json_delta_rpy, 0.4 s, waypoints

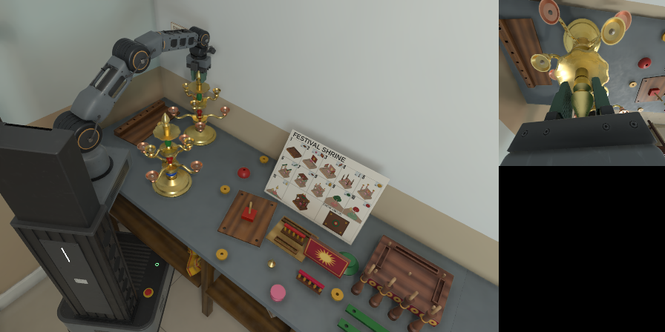R 567 -310 1098, 0 0 -100, -27 -96 0, 34. Base. Camera -755 -570 1879, 71 -1 -70, 8 -99 9

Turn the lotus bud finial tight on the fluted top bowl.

{"arm": {"position": {"x": 0.5, "y": 0.4, "z": 0.8}, "rotation": {"roll": 0.0, "pitch": 0.0, "yaw": 6.9}, "grip": 0.49}}
